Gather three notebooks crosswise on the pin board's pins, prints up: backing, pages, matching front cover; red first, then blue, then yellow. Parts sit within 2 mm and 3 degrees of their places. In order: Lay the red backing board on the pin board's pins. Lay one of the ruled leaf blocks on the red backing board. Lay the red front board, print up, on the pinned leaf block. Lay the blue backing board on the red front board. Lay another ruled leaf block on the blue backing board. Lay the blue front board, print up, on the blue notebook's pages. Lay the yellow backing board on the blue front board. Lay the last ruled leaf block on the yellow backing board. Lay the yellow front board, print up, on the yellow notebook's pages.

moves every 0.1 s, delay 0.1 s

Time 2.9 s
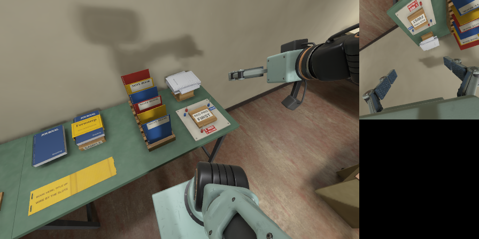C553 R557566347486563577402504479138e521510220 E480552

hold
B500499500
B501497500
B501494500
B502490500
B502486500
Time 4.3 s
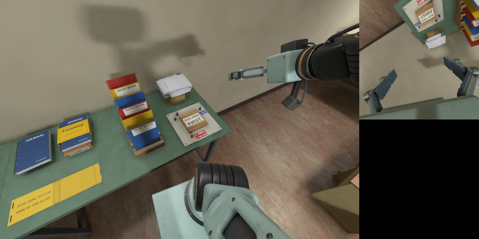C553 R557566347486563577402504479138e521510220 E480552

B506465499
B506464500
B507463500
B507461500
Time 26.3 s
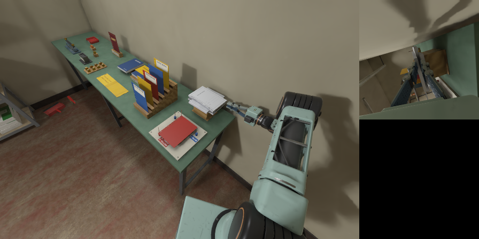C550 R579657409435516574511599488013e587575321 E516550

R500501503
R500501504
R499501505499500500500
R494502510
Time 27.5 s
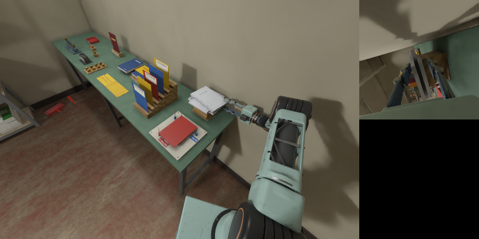C550 R577660415435516574511599488051e585581323 E516550

R509498495503500503500
R504495501505500504500
R501493504506500505500
R500492506506500506500
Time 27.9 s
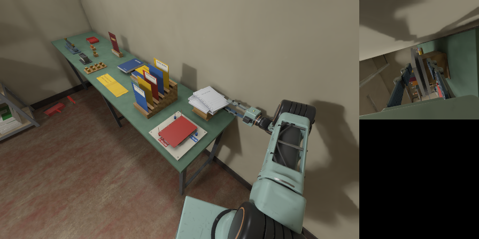C550 R580659413434509575506600494050e588584321 E516550

R499493505506500505500
R500496503504501503500
hold
hold
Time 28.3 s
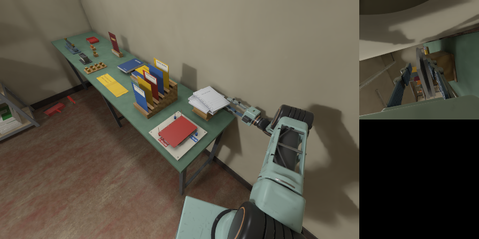C550 R580657415434500575500600500050e590589320 E516550

R500500500500500500460
R500500500500500500460
R500500500500500500460
R500500500500500500461
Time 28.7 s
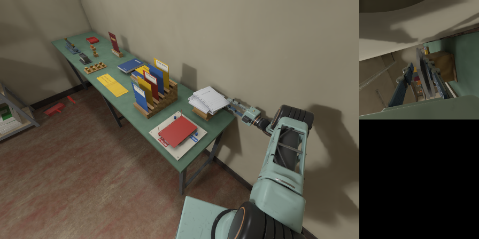C550 R580657415434500575500600500032e590589320 E516550

hold
hold
R499499500
R491489501498500497500
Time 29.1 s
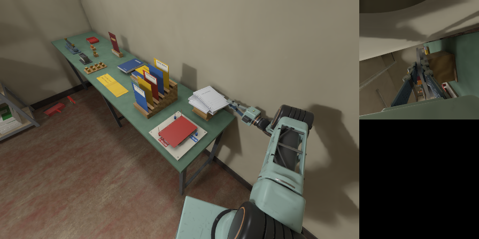C550 R580656415434500575500600501012e590589320 E516550

R481477504497500493500
R467470508496500489500
R458472509495501486500
R452472509495503486500
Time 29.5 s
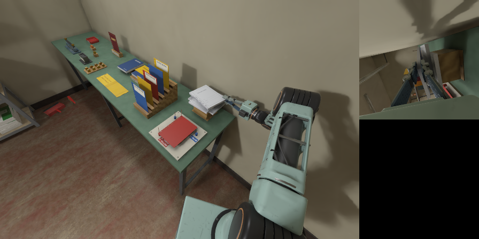C550 R572649416436510576511599496012e583572322 E516550

R452473506494505487500e452441496
R454473503494507489500
R457474500495509490500
R463477496496512493500
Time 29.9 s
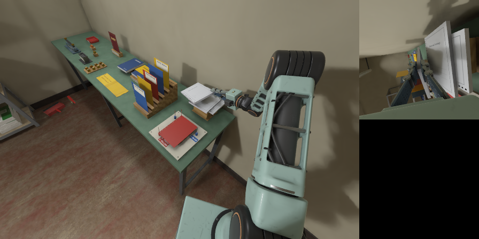C550 R549636419450533580533593483012e563544320 E516550

R470481492496515495500
R477485489497516497500
R482488487498517499500e461476481
R490492486500518501500e463484485
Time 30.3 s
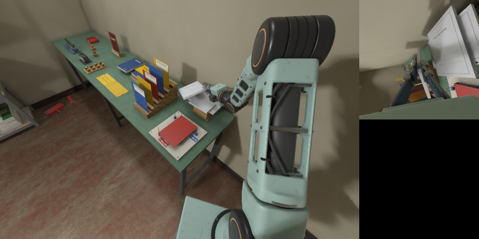C550 R537629415473541587535588469012e545527310 E516550

R494493485501518503500e467488487
R496495483501518503500e469492488
R496497482502518503500e470495489
R494500479503518504500e469499491
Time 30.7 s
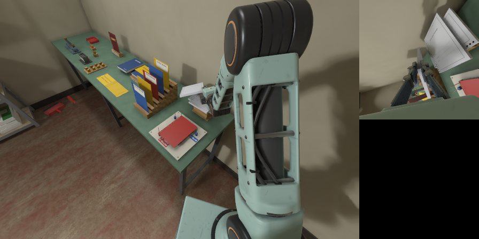C550 R534627408497541591524589461012e529521304 E516550

R492502477505518504500e468502493
R488505473506518503500e465507495
R484508468507518503500e462512497
R478512464508517502500e459517499
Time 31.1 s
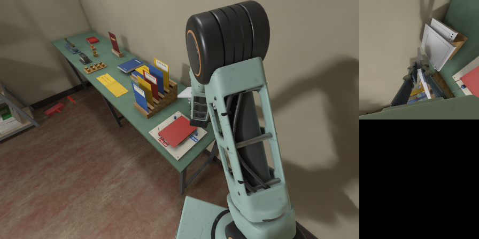C550 R529629396521536591509592462012e514522300 E516550

R474515462509515502500e458524500
R472518460509513501500e457529500
R470519460510511501500e457534500
R469521461510510500500
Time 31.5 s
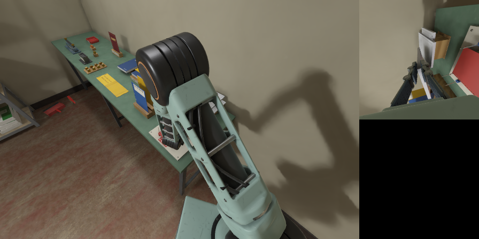C550 R518636379541526588500596472012e496531299 E516550

R469522463510508500500
R468522463510506500500
R468522463510505499500
R470521466509505499500
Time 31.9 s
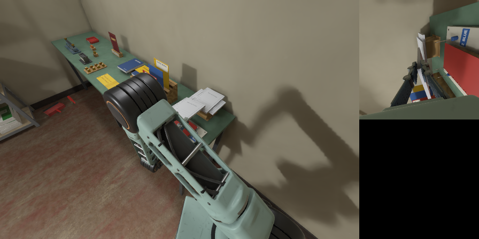C550 R506644364551515585498599484012e479547297 E516550

R472520471508504499500
R476517475507502498500
R480515478507501499500
R488508487
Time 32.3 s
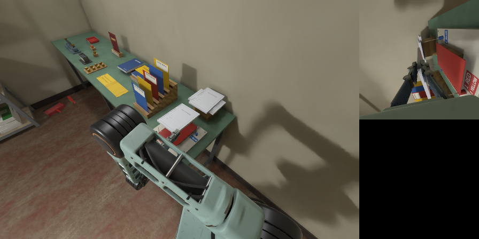C550 R493654349557503582500600497012e467563292 E516550

R496502496
hold
hold
R500499500501501499500
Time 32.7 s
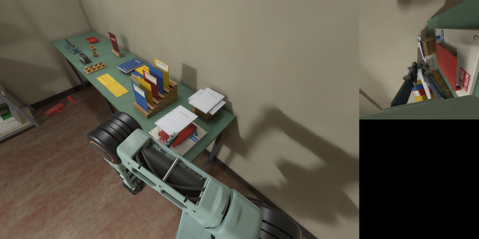C550 R491655347557502582499600498012e464567290 E516550

R501499500502501498500
hold
R500500500
hold
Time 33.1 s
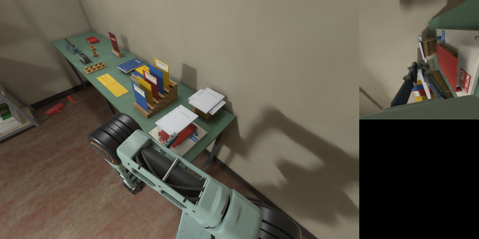C550 R491655347557500582501600499012e464568290 E516550

hold
R501508498503501499500
R502515497504502499500
R501514497503501499500
R500509499
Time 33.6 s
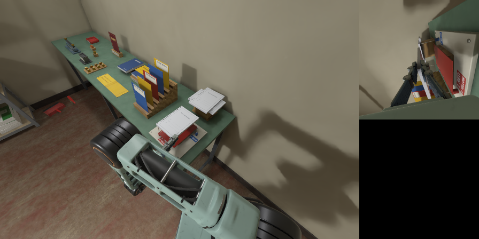C550 R492659346559497581502600502012e463573290 E516550

R500509500
R500511500
R500507500
hold
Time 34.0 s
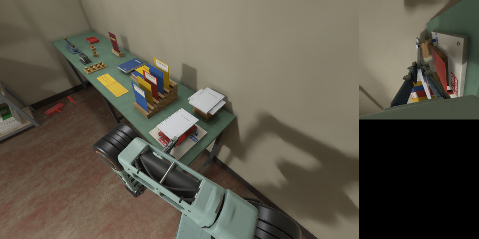C550 R492663346559498581502600502012e462578290 E516550

hold
hold
R500511500501500499500
R500521500500500498500
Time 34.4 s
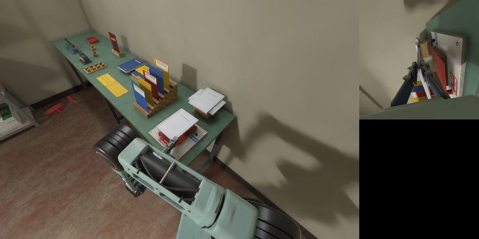C550 R492664346559498581502600502012e462579290 E516550

R500525500499500497500
R500521500499499498500
R500513500499499499500
hold
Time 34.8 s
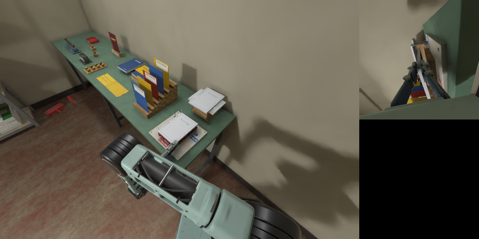C550 R492673346559497581505600500012e461588290 E516550

hold
hold
hold
R500500500500500500510
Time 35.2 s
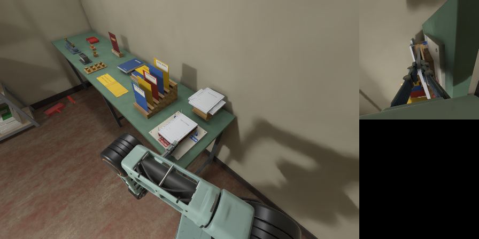C550 R492675346558498581505600499012e461589290 E516550

R500500500500500500504
hold
hold
R502501498
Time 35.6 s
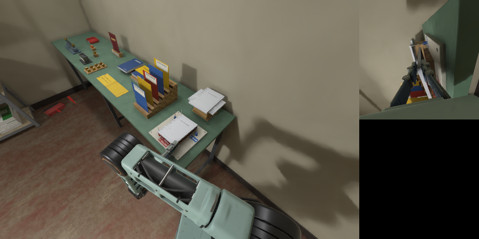C550 R492674346558498581505600499015e461588291 E516550

R508499490
R513494482499500499500
R514481481498497497500
R511472485495494495500
